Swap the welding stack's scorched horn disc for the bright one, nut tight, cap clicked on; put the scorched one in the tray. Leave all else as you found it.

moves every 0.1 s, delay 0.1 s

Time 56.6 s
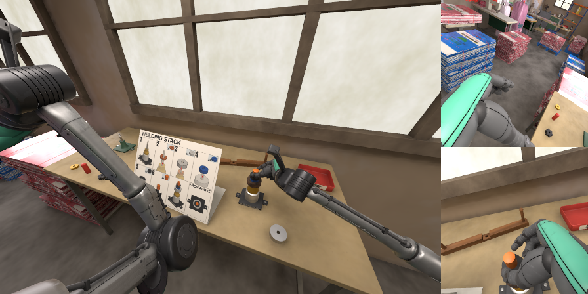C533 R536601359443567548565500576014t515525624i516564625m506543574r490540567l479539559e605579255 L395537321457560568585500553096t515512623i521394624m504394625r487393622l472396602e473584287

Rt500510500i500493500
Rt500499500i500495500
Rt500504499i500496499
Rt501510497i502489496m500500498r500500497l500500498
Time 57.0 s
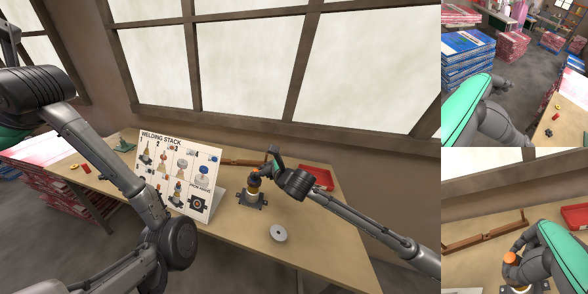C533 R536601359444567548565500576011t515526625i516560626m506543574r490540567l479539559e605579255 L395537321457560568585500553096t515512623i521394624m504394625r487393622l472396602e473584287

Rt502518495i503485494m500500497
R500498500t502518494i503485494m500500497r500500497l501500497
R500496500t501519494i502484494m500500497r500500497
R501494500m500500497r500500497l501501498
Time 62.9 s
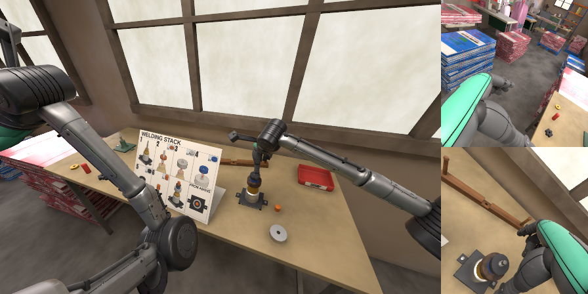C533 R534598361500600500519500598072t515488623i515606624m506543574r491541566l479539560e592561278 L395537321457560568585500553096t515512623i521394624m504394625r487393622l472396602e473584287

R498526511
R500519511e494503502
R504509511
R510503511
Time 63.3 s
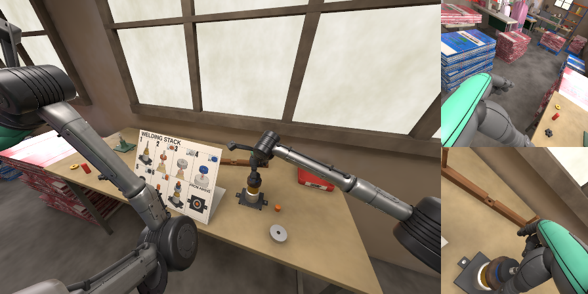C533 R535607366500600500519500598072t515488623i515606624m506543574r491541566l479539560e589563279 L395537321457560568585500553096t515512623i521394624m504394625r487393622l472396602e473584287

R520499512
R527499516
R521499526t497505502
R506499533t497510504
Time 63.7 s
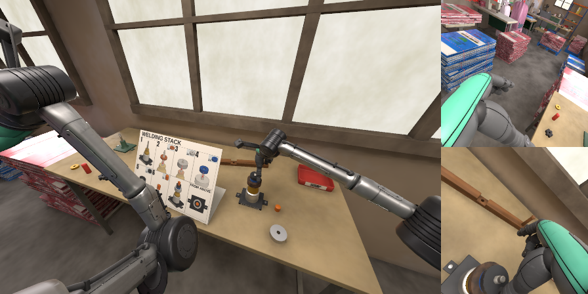C533 R543607372500600500519500598080t513480620i515606624m506543574r491541566l479539560e589562280 L395537321457560568585500553096t515512623i521394624m504394625r487393622l472396602e473584288

R484500528t501512504
R470500514t505509504
R468499492t505504502
R478498475t504499500e506503497
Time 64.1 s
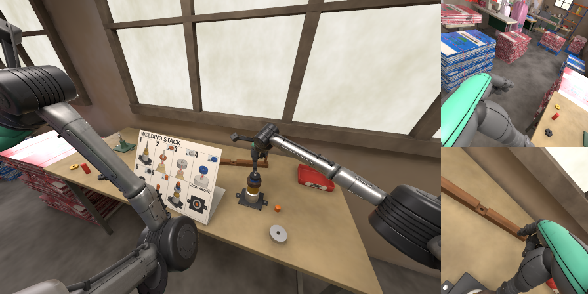C534 R534607377500600499519501598065t514495625i515606624m506543574r491541566l479539560e580561283 L395537321457560568585500553096t515512623i521394624m504394625r487393622l472396602e473584286

R499499468t502495499e523503489
R517500472t499491497
R530500488t495491497
R534500506t489494498
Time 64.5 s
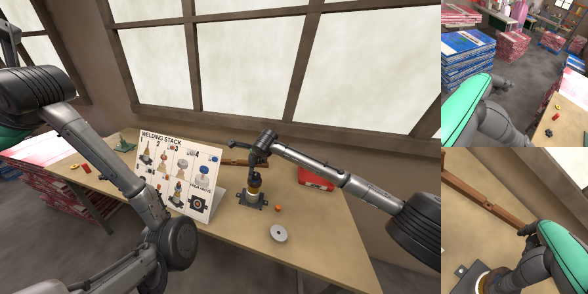C533 R537606368500600500519500598076t524484621i515606624m506543574r491541566l479539560e589563280 L395537321457560568585500553096t515512623i521394624m504394625r487393622l472396602e473584287

R524500524
R507501533t491509503
R485501528t497510503
R471499515t501509503
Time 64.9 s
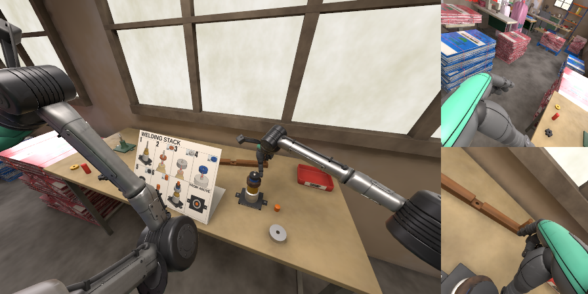C534 R541607377500600499519501598074t507486621i515606624m506543574r491541566l479539560e583561282 L395537321457560568585500553096t515512623i521394624m504394625r487393622l472396602e473584287

R468498493
R476498475t506500501e505502497
R497500467t505494499
R515501469t503483496
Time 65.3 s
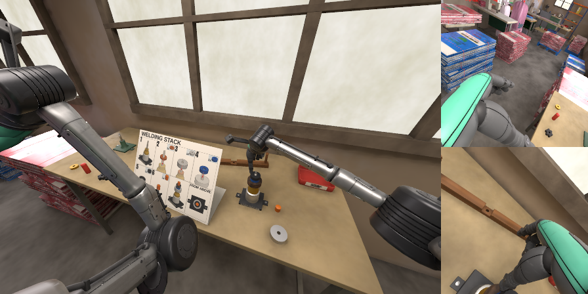C534 R532606372500600500519500598057t519503627i515606624m506543574r491541566l479539560e584562282 L395537321457560568585500553096t515512623i521394624m504394625r487393622l472396602e473584286

R531501485t496482495
R536500505t491486495
R525500524t489496498
R507500534t492503501
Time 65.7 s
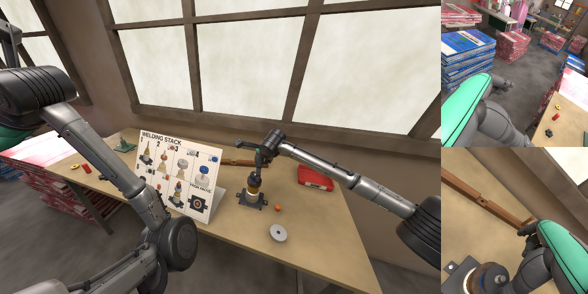C533 R543606374500600500519500598080t512480620i515606624m506543574r491541566l479539560e589562280 L395537321457559568585500553096t515512623i521394624m504394625r487393622l472396602e473585288

R484500529t497505502
R470498515t502506502
R468498492t506505502e489499505
R475499474t513501502e506502497
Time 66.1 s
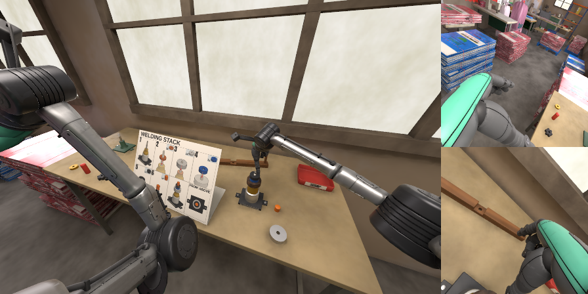C534 R535606378500600500518500598064t503496623i515606624m506543574r491541566l479539560e580561284 L395537321457560568585500553096t515512623i521394624m504394625r487393622l472396602e473584286

R495501466t513491499
R513501468t508480496
R530500485t498480494
R535499504t492487495
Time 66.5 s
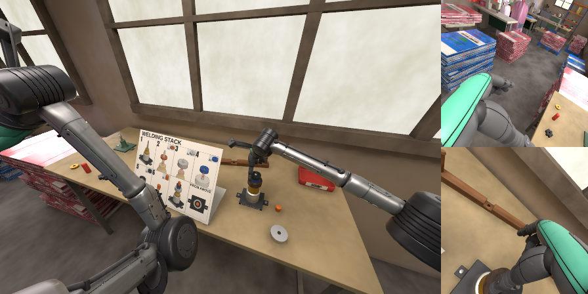C533 R537606368500600500519500598076t526484622i515606624m506543574r491541566l479539560e590562280 L395537321457560568585500553096t515512623i521394624m504394625r487393622l472396602e474584287

R524500524t489496498
R507500534t492504501
R484500529t497507503
R470499515t504511505
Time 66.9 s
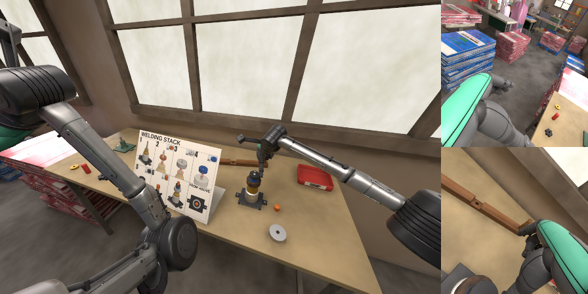C534 R540606378500600499519501598078t503481619i515606624m506543574r491541566l479539560e584561282 L395537321457560568585500553096t515512623i521394624m504394625r487393622l472396602e473584287

R467499492t508511505
R474499474t515504503e505503497
R494501463t516493500e524505488
R513501461t510482496e533505482
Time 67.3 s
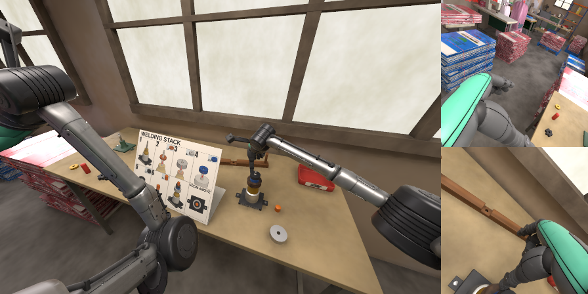C534 R533605371500600500518500598057t521503627i515606624m506543574r491541566l479539560e585561282 L395537321457560568585500553096t515512623i521394624m504394625r487393622l472396602e473584286

R519501473t499481494
R513500488t494486495
Rt494496498
Rt494502501
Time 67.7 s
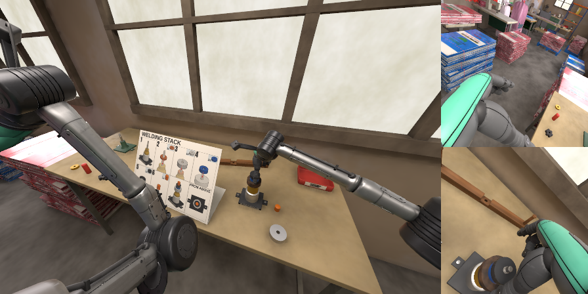C533 R537606365500600500519500598076t519484621i515606624m506543574r491541566l479539560e591562278 L395537321457560568585500553096t515512623i521394624m504394625r487393622l472396602e473584287

hold
hold
R512498509
R522498520t500501500
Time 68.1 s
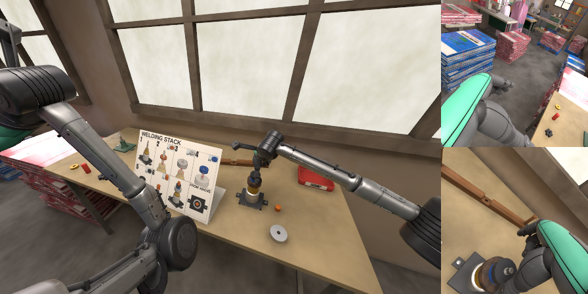C533 R538606366500600500519500598073t515487623i515606624m506543574r491541566l479539560e591562279 L395537321457560568585500553096t515512623i521394624m504394625r487393622l472396602e473584287

R518498531
R502500534
R483500527t502504501
R470499513t503503501
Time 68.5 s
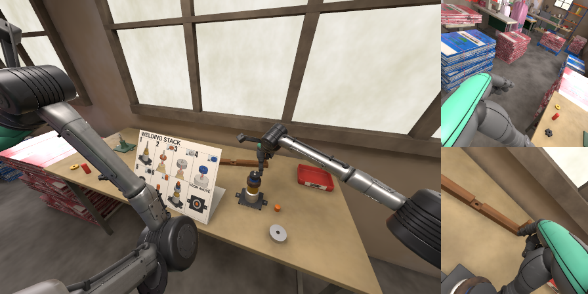C534 R541606378500600499519501598071t511489623i515606624m506543574r491541566l479539560e584560283 L395537321457560568585500553096t515512623i521394624m504394625r487393622l472396602e473584287

R468498491t505501501
R477499475t505497500e506502497
R497500467t503493498
R516501470t499489497
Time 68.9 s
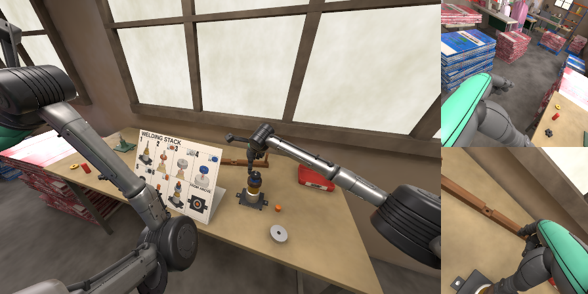C534 R532605372500600500519500598066t521493625i515606624m506543574r491541566l479539560e584561282 L395537321457560568585500553096t515512623i521394624m504394625r487393622l472396602e473584287

R530500486t496491497
R533500505t493495498
R522500524t492501499
R507500534t494506501
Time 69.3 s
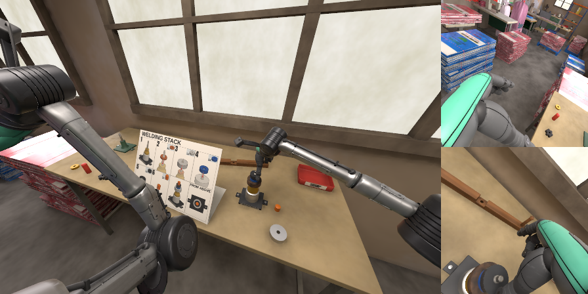C533 R543605374500600500519500598078t513481620i515606624m506543574r491541566l479539560e589561280 L395536321457559568585500553096t515512623i521394624m504394625r487393622l472396602e473584288

R484500529t499508502
R470499514t502508503
R467499492t504506502
R475499474t508501501e505502497
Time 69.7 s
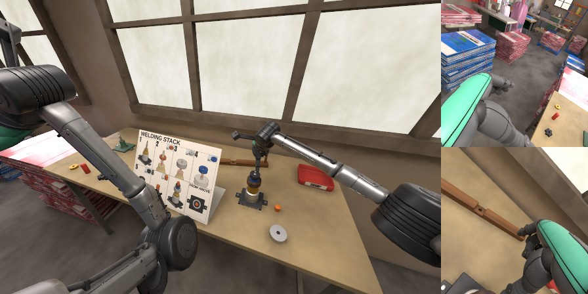C534 R535605377500600499519501598064t510496624i515606624m506543574r491541566l479539560e581560284 L395537321457560568585500553096t515512623i521394624m504394625r487393622l472396602e473584286

R496500467t506495499
R515501468t504487497
R531501485t497487496
R535501504
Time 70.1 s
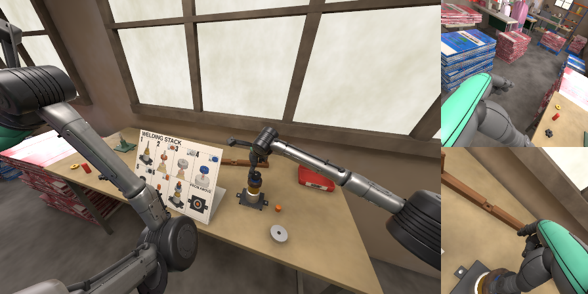C533 R537605368500600500519500598073t526487621i515606624m506543574r491541566l479539560e590562280 L395537321457560568585500553096t515512623i521394624m504394625r487393622l472396602e474584287

R524501524t493500500
R508500535t493509503
R484500530t501511504
R469500515
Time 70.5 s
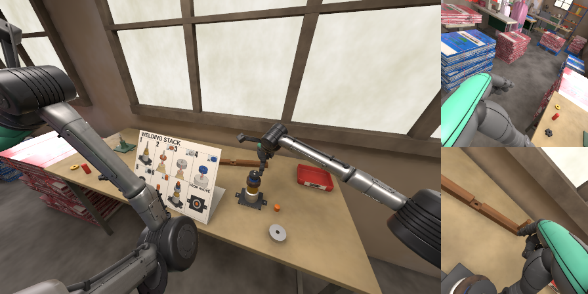C534 R539605378500600499519501598068t515491623i515606624m506543574r491541566l479539560e584560282 L395537321457560568585500553096t515512623i521394624m504394625r487393622l472396602e473584286

R468500492t505502501e489500505
R479498474t502498501e507502497
R501499465t496497500
R518500465t497495499
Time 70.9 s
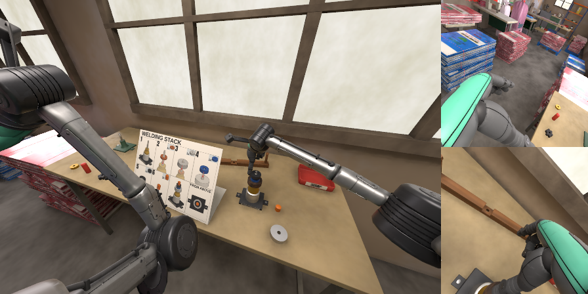C533 R534605369500600501519499598071t521488623i515606624m506543574r491541566l479539560e585561282 L395537321457560568585500553096t515512623i521394624m504394625r487393622l472396602e473584287

R520502477t498496499
hold
Rt498500500
Rt497501500
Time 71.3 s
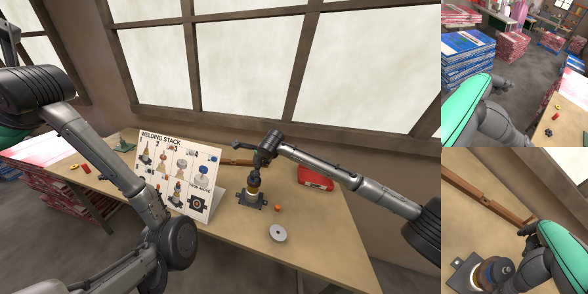C534 R537605365500600500519500598073t517486623i515606624m506543574r491541566l479539560e591562278 L395537321457560568585500553096t515512623i521394624m504394625r487393622l472396602e473584287

hold
hold
hold
R501500499
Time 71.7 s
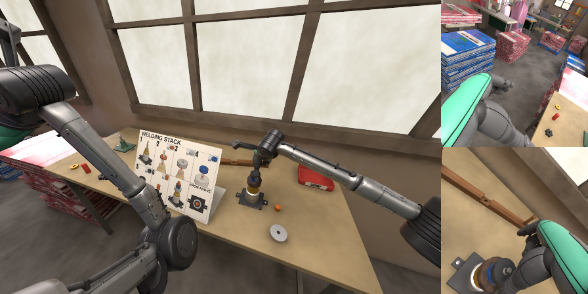C533 R537605365500600500519500598073t515487623i515606624m506543574r491541566l479539560e591562278 L395537321457560568585500553096t515512623i521394624m504394625r487393622l472396602e473584287

hold
hold
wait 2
R497498493t500508502i500495502
R494496486t500514502i500489502
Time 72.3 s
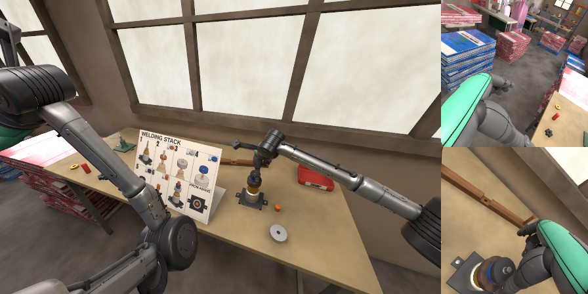C534 R537605364500600500519500598071t515488623i515605624m506543574r491541566l479539560e592562278 L395537321457560568585500553096t515512623i521394624m504394625r487393622l472396602e473584287

R492496484t500515501i500489501
R494496487i500489500
R497498492i500489500
R499499497i500487500
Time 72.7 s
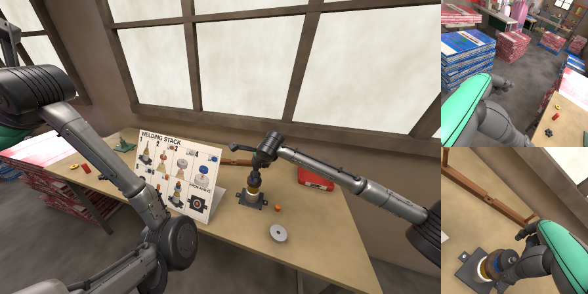C533 R535604359500600500519500598048t515504627i515592625m506543574r491541566l479539560e593563277 L395537321457560568585500553096t515512623i521394624m504394625r487393622l472396602e473584287

Rt500501498i500488500
Rt500507500i500489500
Rt500512500i500488500
Rt500511500i500488500
